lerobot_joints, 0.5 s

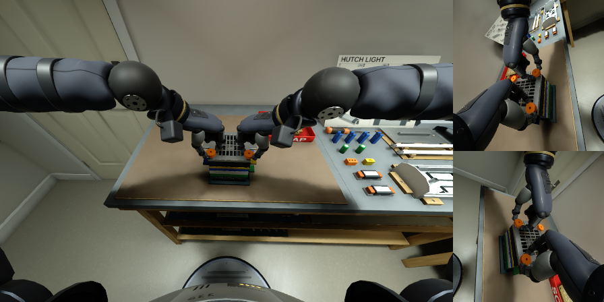R joints 122 47 -103 132 91 -53 38, 399 -62 160, 0 0 -100, 63 78 1, 10, tips 15 29 124, 16 63 125, 7 46 62, -10 42 56, -22 41 51. L joints 121 44 -103 127 98 -49 25, 402 42 161, 0 0 -100, -50 87 0, 10, tips 16 -30 124, 16 -64 125, 7 -45 62, -10 -43 56, -22 -42 51. Torso joints 616. Base. Head 0 48. Camera 129 0 466, 67 0 -74, 0 -100 0
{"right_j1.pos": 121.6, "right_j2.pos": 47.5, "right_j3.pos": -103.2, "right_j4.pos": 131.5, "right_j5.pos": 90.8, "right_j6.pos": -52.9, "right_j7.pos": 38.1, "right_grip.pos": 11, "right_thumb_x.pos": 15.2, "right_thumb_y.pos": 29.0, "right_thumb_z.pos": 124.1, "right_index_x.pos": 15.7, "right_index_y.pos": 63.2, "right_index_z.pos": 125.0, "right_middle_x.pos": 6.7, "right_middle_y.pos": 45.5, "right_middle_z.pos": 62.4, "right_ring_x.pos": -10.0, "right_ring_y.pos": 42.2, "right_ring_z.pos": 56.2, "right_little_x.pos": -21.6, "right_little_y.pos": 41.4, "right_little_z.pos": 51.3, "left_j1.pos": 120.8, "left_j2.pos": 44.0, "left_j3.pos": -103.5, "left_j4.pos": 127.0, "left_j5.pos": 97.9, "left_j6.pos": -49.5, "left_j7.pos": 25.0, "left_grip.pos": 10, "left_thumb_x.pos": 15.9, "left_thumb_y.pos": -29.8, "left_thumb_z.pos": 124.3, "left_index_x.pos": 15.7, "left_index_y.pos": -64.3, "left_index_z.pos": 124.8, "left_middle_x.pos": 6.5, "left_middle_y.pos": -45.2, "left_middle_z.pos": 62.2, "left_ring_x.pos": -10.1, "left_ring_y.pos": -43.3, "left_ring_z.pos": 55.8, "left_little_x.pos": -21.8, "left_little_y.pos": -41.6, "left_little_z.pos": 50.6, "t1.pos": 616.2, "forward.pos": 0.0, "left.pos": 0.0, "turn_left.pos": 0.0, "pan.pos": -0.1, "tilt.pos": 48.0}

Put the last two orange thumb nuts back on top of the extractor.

{"right_j1.pos": 122.3, "right_j2.pos": 47.2, "right_j3.pos": -104.4, "right_j4.pos": 131.9, "right_j5.pos": 90.0, "right_j6.pos": -52.2, "right_j7.pos": 39.2, "right_grip.pos": 0, "right_thumb_x.pos": 16.0, "right_thumb_y.pos": 39.1, "right_thumb_z.pos": 121.7, "right_index_x.pos": 17.1, "right_index_y.pos": 53.5, "right_index_z.pos": 122.4, "right_middle_x.pos": 6.7, "right_middle_y.pos": 45.2, "right_middle_z.pos": 62.8, "right_ring_x.pos": -10.1, "right_ring_y.pos": 42.4, "right_ring_z.pos": 55.9, "right_little_x.pos": -21.2, "right_little_y.pos": 41.1, "right_little_z.pos": 51.9, "left_j1.pos": 120.4, "left_j2.pos": 44.1, "left_j3.pos": -103.8, "left_j4.pos": 127.2, "left_j5.pos": 97.2, "left_j6.pos": -49.1, "left_j7.pos": 25.3, "left_grip.pos": 0, "left_thumb_x.pos": 17.1, "left_thumb_y.pos": -40.1, "left_thumb_z.pos": 121.9, "left_index_x.pos": 17.1, "left_index_y.pos": -55.5, "left_index_z.pos": 122.5, "left_middle_x.pos": 6.6, "left_middle_y.pos": -44.4, "left_middle_z.pos": 62.7, "left_ring_x.pos": -10.4, "left_ring_y.pos": -42.7, "left_ring_z.pos": 56.1, "left_little_x.pos": -21.2, "left_little_y.pos": -41.2, "left_little_z.pos": 51.5, "t1.pos": 617.0, "forward.pos": 0.0, "left.pos": 0.0, "turn_left.pos": 0.0, "pan.pos": -0.1, "tilt.pos": 48.0}
